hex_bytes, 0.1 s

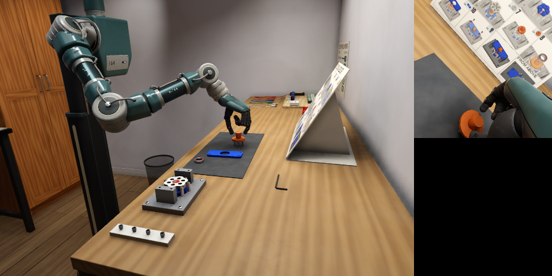R 97 259 902, -1 100 0, 99 1 -12, 19, tips 15 23 124, 15 71 125, 6 44 74, -10 40 66, -21 39 59. Base. Camera 318, -2 30 96, 100 6 0

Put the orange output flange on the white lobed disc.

802802821800800800CBA800800800800800800800800800800800800800800800800800800
